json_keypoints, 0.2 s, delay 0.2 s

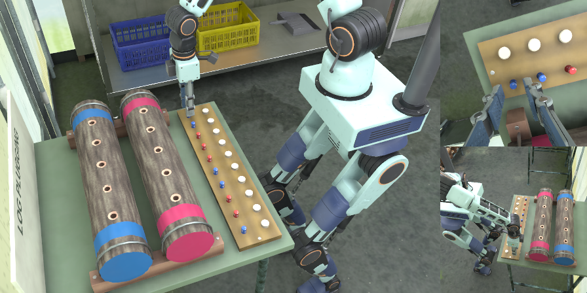R 402 -225 62, 0 -1 -100, 0 100 -1, 35. Base. Camera 646 746 887, -24 -66 -71, -94 34 0
{"arm": {"points": [402.1, -224.3, 181.7, 402.3, -252.2, 61.9, 402.0, -197.7, 61.5]}, "base": [0.0, 0.0, 0.000]}

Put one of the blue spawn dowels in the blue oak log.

{"arm": {"points": [402.2, -224.6, 165.2, 402.3, -239.1, 45.3, 402.2, -211.6, 45.1]}, "base": [-0.2, 0.2, 0.000]}
